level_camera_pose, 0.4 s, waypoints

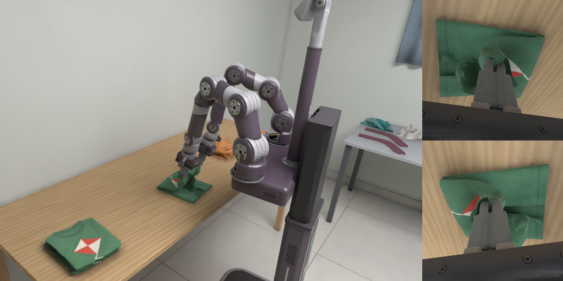R -3 793 1484, -25 97 5, 84 25 -48, 3. L -77 794 1354, -17 97 19, -86 -24 46, 3. Base. Camera 920, 3 41 91, 100 -7 0
R499698621475597505584525452003 L481699589483597519414476546003 B500500500

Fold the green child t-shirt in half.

R504707618460591508579539453001 L486707586472591530418461542000
